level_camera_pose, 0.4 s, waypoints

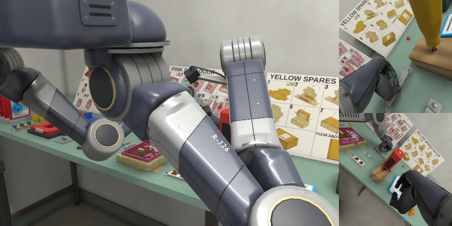R 157 251 622, 0 100 0, 42 0 91, 4, tips 18 33 106, 18 61 108, 6 44 74, -10 40 66, -21 39 59. L 161 386 945, 6 100 3, -92 7 -40, 0, tips 17 -35 106, 19 -54 108, 7 -43 70, -10 -41 62, -21 -40 57. Base. Camera 428, 0 27 96, 100 1 0
R539563405500600500542500591004t500500500i500500500m500500500r500500500l500500500 L540596486506600503408507460000t500500500i500500500m500500500r500500500l500500500 B500500500

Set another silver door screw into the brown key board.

Rt500499500r500501500 L528587486504600502413504451000t500498499i500501499m500500501r500500501
